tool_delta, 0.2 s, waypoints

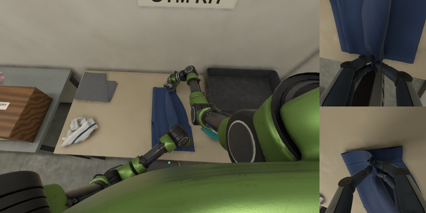R 65 873 573, -29 96 2, 95 29 -11, 2, tips 0 -7 146, 12 12 146, -12 12 147. L 105 843 151, -21 98 1, 98 21 -5, 0, tips 0 12 143, 12 -3 145, -12 -2 145. Base. Head -16 64. Camera 934, 0 90 44, 100 0 0

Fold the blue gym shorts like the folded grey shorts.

R504523510511499495498t500532479i500475487m500473486 L499562529512500500500t500475485i500520489m500522487 B500501500
